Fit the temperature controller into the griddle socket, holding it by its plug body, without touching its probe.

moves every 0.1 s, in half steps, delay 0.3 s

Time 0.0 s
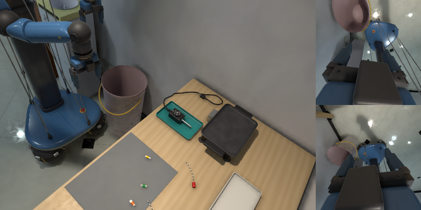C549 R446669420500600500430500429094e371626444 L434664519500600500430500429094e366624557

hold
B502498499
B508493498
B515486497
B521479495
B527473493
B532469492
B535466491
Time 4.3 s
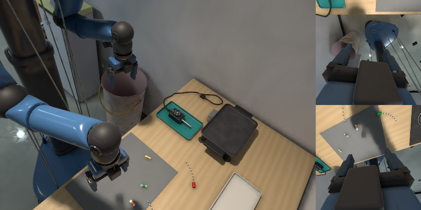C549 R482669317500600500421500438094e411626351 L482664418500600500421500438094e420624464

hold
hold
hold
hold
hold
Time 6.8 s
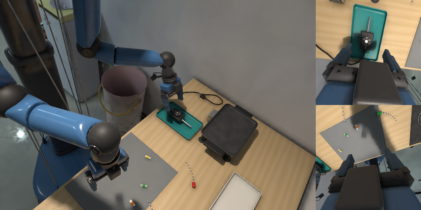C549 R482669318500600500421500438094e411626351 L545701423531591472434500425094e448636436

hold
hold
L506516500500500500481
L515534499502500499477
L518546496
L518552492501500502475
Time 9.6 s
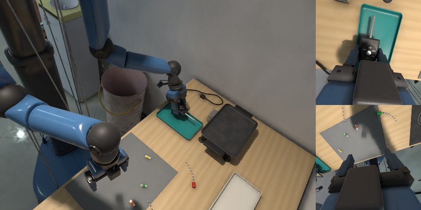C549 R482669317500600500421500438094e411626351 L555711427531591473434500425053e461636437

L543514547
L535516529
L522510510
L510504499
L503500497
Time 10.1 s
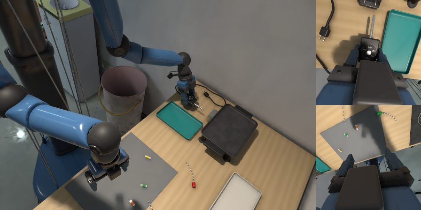C549 R482669318500600500421500438094e411626351 L569713443532591472434500425053e477634441

hold
hold
hold
L511500488
L522500478
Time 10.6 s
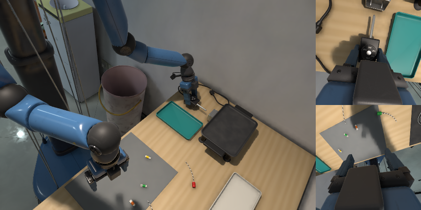C549 R482669317500600500421500438094e411626351 L572715444532591473434500425053e481633442

L522500478
L518500484
L517498486
L515498487
L515498487
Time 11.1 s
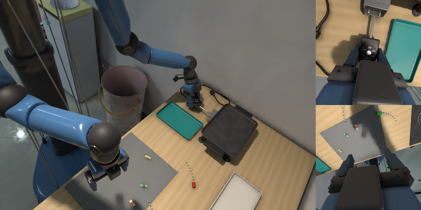C549 R482669317500600500421500438094e411626351 L576715440532591473434500425053e484632442

L515496487
L518498484
L521500481
L525498479
L526498477
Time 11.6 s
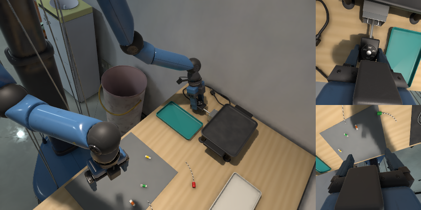C549 R482669318500600500421500438094e411626351 L581715436532591473434500425053e490630441

L528496476
L530496476
L535496472
L537498471
L535498472
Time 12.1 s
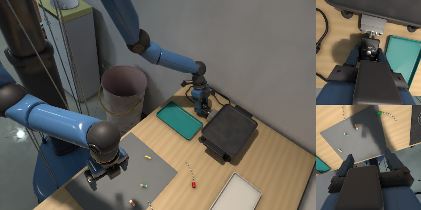C549 R482669318500600500421500438094e411626351 L586715432531591473434500425053e496628441

L530498476
R503502497 L520502483497500499490
L511500490497502499490
L505500496497500499490
L498500501
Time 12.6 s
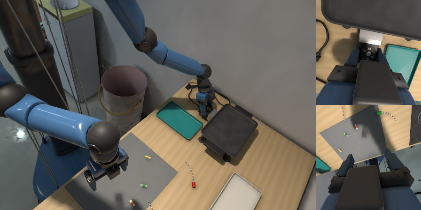C549 R482669318500600500421500438094e411626351 L591715428531591473434500425050e503624439

L493500504
L487500506
hold
hold
hold
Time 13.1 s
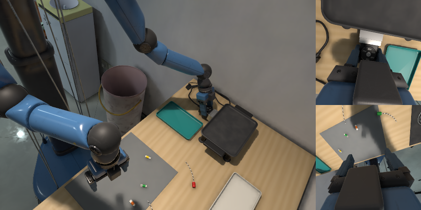C549 R482669317500600500421500438094e411626351 L591715428531591472434500425049e502625439

hold
hold
hold
L491500505
L495502504500500500523
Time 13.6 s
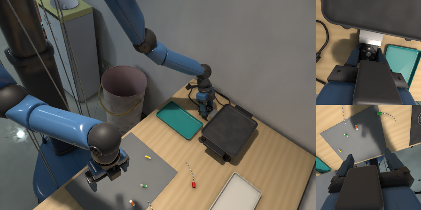C549 R482669317500600500421500438094e411626351 L591715428531591472434500425049e501625439

L495502504
hold
hold
hold
hold
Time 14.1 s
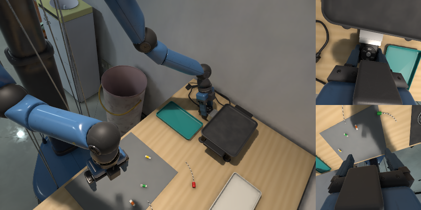C549 R482669318500600500421500438094e411626351 L591715428532591472434500425049e502624439

L498494501500500500521
L490472507
L482448514
L474424523
L467410528
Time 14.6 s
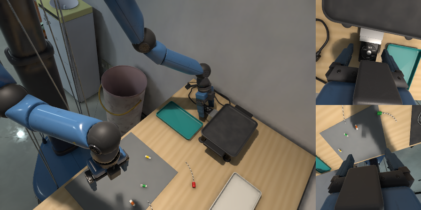C549 R482669318500600500421500438094e411626351 L590712429531591472434500425093e499626440

L467412528
L474426523
L485458513
L497488503
hold
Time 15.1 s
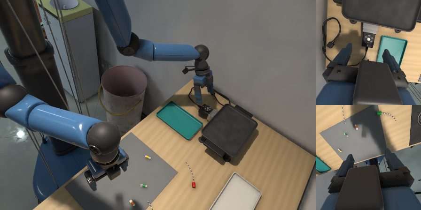C549 R482669318500600500421500438094e411626351 L583692435532591473434500425093e486632440

hold
hold
hold
L498498501
hold
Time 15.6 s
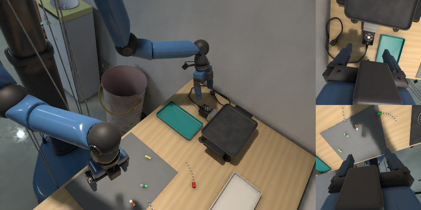C549 R482669318500600500421500438094e411626351 L582689436531591472434500425093e484632440

hold
hold
hold
hold
hold
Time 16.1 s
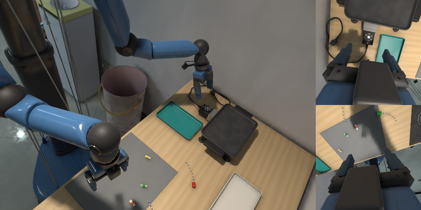C549 R482669318500600500421500438094e411626351 L582689436531591472434500425093e484632440

hold
hold
hold
hold
hold
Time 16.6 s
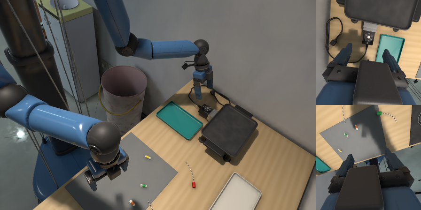C549 R482669318500600500421500438094e411626351 L582689436531591472434500425093e484632440

done
